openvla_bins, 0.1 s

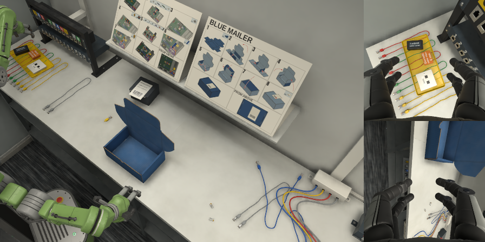R -193 306 1200, 29 0 96, 35 -93 -11, 48, tips 18 -32 147, 18 32 147, -18 32 146, -18 -32 147. L -894 -470 1736, -21 13 97, 91 -33 24, 104, tips 18 60 147, 18 -60 147, -18 -60 146, -18 60 147. Base. Camera 2168, 0 -59 -81

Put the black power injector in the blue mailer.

128 129 128 128 128 128 97 128 128 128 128 128 128 128 128 128 128 128 128 118 128 144 129 126 126 196 128 126 128 128 131 128 128 131 128 128 125 128 128 128 128
